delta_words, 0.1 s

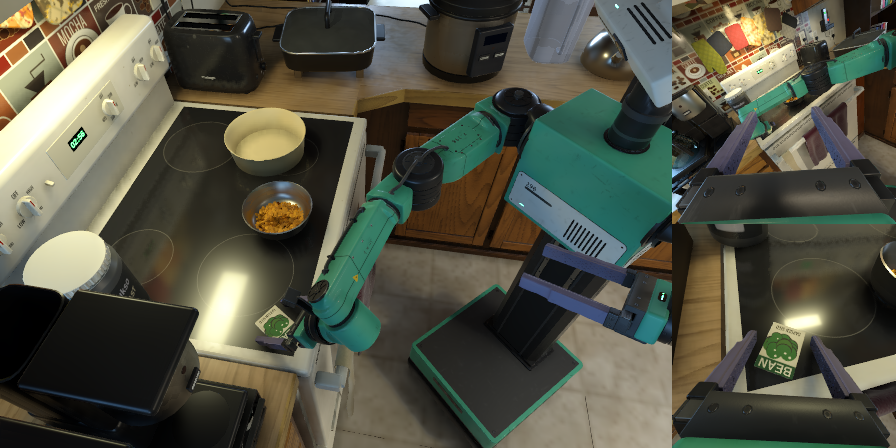R -149 776 380, -68 65 35, 46 0 89, 80. L 256 489 311, -77 19 61, 64 30 71, 80. Camera 1705, -3 78 62, 100 4 0

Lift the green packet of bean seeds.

R down 3 tipright 1 open 1 L left 1 near 1
